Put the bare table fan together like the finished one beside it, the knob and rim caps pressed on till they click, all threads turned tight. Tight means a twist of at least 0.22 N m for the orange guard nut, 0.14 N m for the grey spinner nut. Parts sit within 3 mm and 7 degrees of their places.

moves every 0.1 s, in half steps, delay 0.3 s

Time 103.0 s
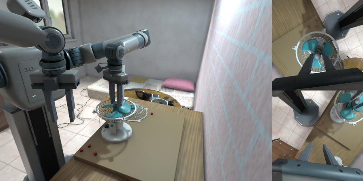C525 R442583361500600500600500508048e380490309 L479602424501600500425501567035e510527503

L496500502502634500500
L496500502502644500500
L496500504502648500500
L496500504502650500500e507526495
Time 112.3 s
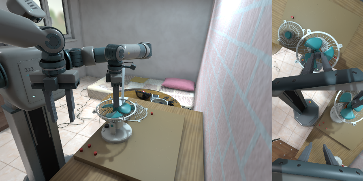C525 R442583361500600500600500508048e379490309 L479602424500600500500501400028e514546500

L498500502500648500500
L498500502500648500500
L498500502500646500500
L498500502500632500500e500516496
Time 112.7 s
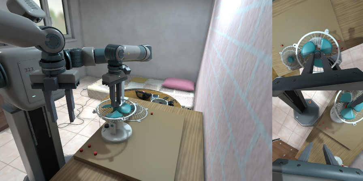C525 R442583361500600500600500508048e379490309 L479602424500600501426501433028e514549499

L498500502500608502500
L498500502500570502500
L498500502500538500500
hold
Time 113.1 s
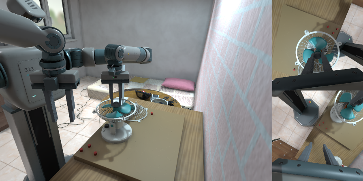C525 R442583361500600500600500508048e380490309 L479602424501600500400501504028e514552499

hold
hold
hold
L496500502500482500512
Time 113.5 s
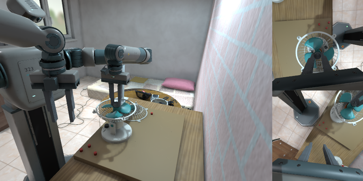C525 R442583361500600500600500508048e380490309 L479602424501600500404501528028e514553499

L496500502500460502500
L498498502500426500500
L498496500500396500500
L498496500500376500500
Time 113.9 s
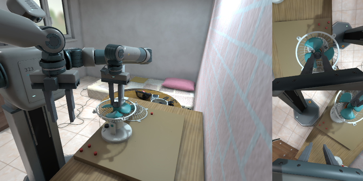C525 R442583361500600500600500508048e380490309 L479603424501600500403501524040e514553499

L498498500500368500500e498480502
L498498502500364500500
L498498502500364500500
L498498502500364500500
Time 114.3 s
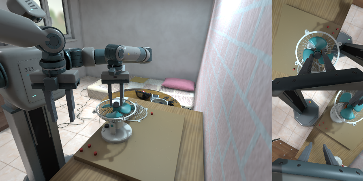C525 R442583361500600500600500508048e380490309 L479603424500600500405500468040e514550499

L498498500500364500500
L498498500500364498500e500482504
L498498500500364498500
L498498500500364500500
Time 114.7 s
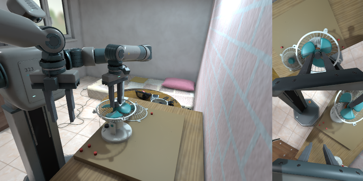C525 R442583361500600500600500508048e379490309 L479603424500600500453500412040e514547500

L498498502500366500500e497478508
L498498502500380500500
L498498502500400500500
L498498500500434500500
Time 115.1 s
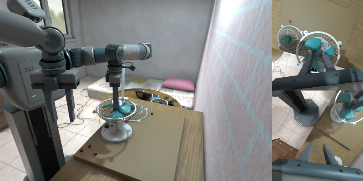C525 R442583361500600500600500508048e380490309 L479603424500600500527500404040e513544501

hold
hold
hold
hold
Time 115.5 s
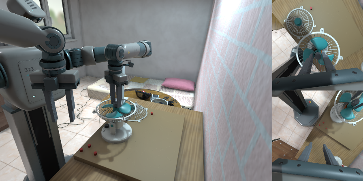C525 R442583361500600500600500508048e379490309 L479603424500600500572500430040e513542501

hold
L498498502500518498460
L498498502500538498500
L498498500500572500500
L496498502500602500500
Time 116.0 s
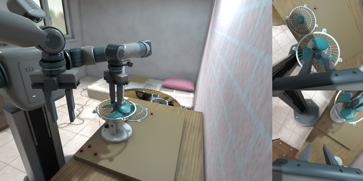C525 R442583361500600500600500508048e379490309 L479603424500600500574500432040e513542501

L496498502500622500500e502516496
L496500502500632500500
L496500502500634500500
L496500504500636500500
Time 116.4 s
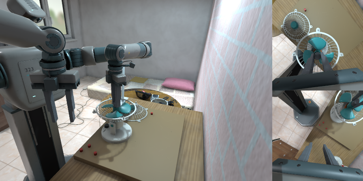C525 R442583361500600500600500508048e379490309 L479603424500600500541500409028e513544501

L496500504500636500500
L496500504500634500500
L496500504500620500500e500514496
L496498504500602500500
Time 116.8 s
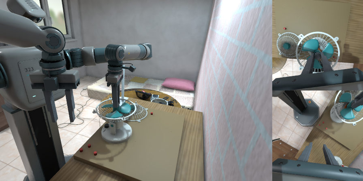C525 R442583361500600500600500508048e379490309 L479603424500600500468500405028e514547500

L496498504500578500500
L495498506500558500500
L495498506502536500500
hold
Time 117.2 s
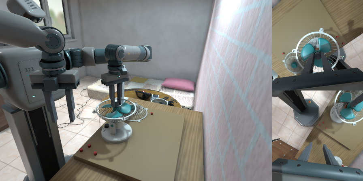C525 R442583361500600500600500508048e379490309 L479603424501600500418500443028e514549500

hold
hold
hold
L498498502500500500500
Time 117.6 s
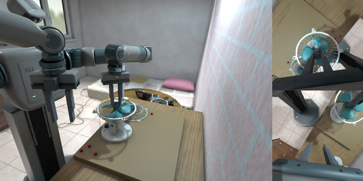C525 R442583361500600500600500508048e379490309 L479603424501600500408500460028e514550499

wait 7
L498498502500500500530
L498498504
L497498506502502500500
hold
L495496506
L498484504
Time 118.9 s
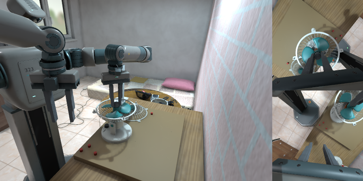C525 R442583361500600500600500508048e379490309 L479603424500600499408500461028e514550500

L500468504
L504444515
L510430535500498500500e489448543
L524436571500496500500e480446590
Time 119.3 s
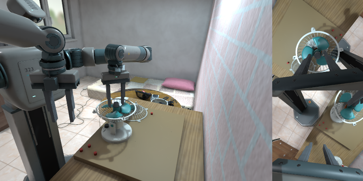C525 R442583361500600500600500508048e379490309 L479602425500600500408500461058e514549500

L536458607500494500500e469466631
L545486632500492500500
L550508643500490500500
L552528643500488500500
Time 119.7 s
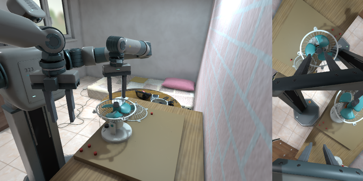C525 R442583361500600500600500508048e379490309 L481592431500600500408500460058e511541511

L550544641500488500500
L545562634502488500500
L542580624502488498500
L535602603502488498500
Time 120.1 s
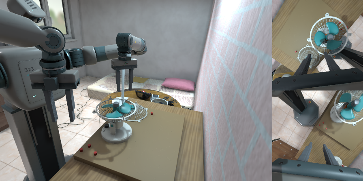C525 R442583362500600500600500508048e379490309 L490594454500600499411500455058e502547538

L527618580502490498500
L518618552502492498500
L509608531500494498500
L502586514500496498500
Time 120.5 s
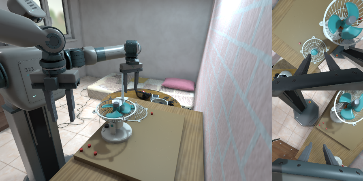C525 R442583362500600500600500508048e379490309 L497607473500600500414500449058e490555558

L499562506
L498538502
L498520500
hold
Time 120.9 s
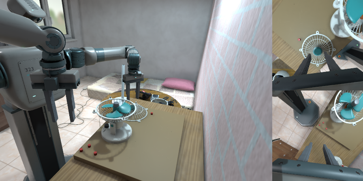C525 R442583361500600500600500508048e379490309 L499625478500600500416500446058e486560562

L498502500
hold
hold
hold
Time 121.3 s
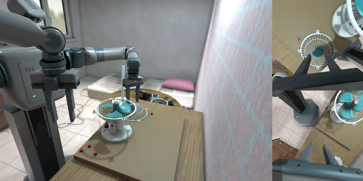C525 R442583362500600500600500508048e380490309 L499629478500600500416500446058e486561562

hold
L498498498
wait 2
L496514498
L496532498
L494542497
L496542500
L496530500
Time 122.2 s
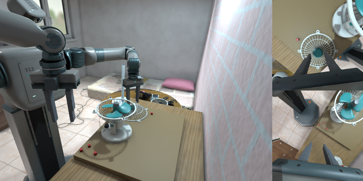C525 R442583362500600500600500508048e380490309 L499630478500600500416500446058e486561562

L498518500
L496508500
hold
hold
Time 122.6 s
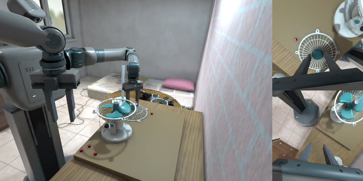C525 R442583362500600500600500508048e380490309 L499636478500600500416500446058e486563562

hold
L498498500500500500460
L498498500500500500460
L498498500500500500460
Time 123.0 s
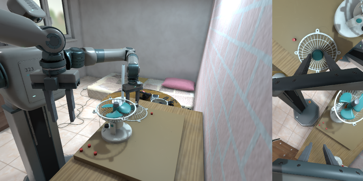C525 R442583362500600500600500508048e380490309 L499637478500600500416500446058e486563562

hold
L498496498
L498484500
L498466500
L500436504
L501410508
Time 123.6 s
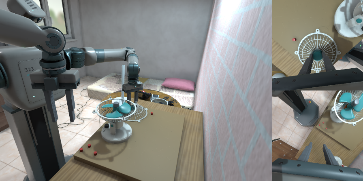C525 R442583362500600500600500508048e380490309 L499637478500600500416500446040e486563562

L502382516
L505362523
L505350523e493458505
L500348516e505458494
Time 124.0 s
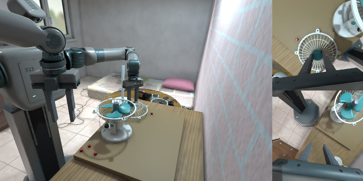C525 R442583362500600500600500508048e380490309 L499627479500600500416500446040e485560563

L486356484e530456467
L467370450
L452394412
L440418387
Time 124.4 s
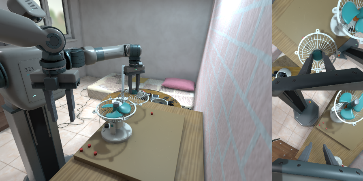C525 R442583362500600500600500508048e380490309 L500604482501600500416500446040e485553563

L434442372500498502500
L431458365e577448354
L427468363
L427474363
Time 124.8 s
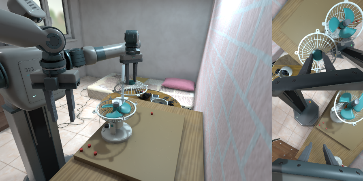C525 R442583361500600500600500508048e379490309 L493587468501600500416501446040e498546545

L432480373
L440488389
L454496412e520476394
L465504434e513484423
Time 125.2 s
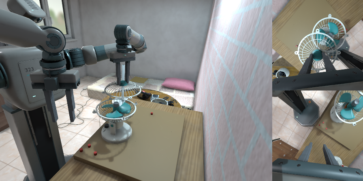C525 R442583362500600500600500508048e380490309 L482582446500600500416500445040e508538520

L478510459e506494448
L486514478
L493512491
L496508498
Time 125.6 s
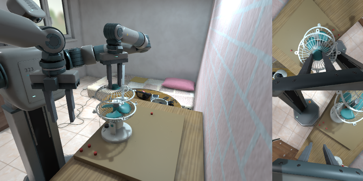C525 R442583361500600500600500508048e379490309 L475582432500600500416500445040e511534505

hold
hold
hold
hold
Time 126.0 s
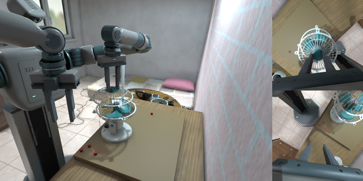C525 R442583361500600500600500508048e379490309 L474584430500600500416500445040e511535504

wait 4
L508506487
L517516474502500498500
L524524467
L522528466
L515528478
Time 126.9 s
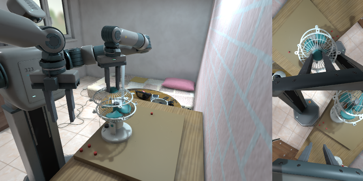C525 R442583361500600500600500508048e379490309 L475584429500600500416500445040e512536503

L508524487
L502520496
L498516500
L498514500
